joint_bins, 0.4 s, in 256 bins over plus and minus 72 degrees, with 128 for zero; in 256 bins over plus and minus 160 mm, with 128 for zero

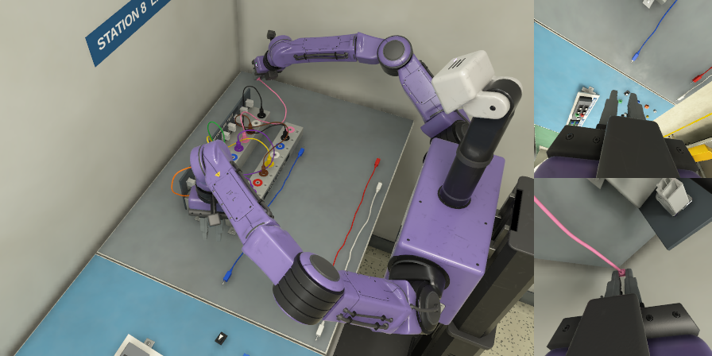R joints 119 38 38 61 -68 -54 -99, 731 -451 128, 55 -28 -79, 65 74 19, 11. L joints 143 33 46 91 -21 -109 4, 520 237 232, 0 18 -98, -93 -35 -7, 21. Torso joints 700. Base. Camera 149 740 1149, 27 -59 -76, -91 -42 0

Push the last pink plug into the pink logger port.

134 127 136 120 159 96 140 0 128 128 128 128 128 128 128 56 128 128 128 128
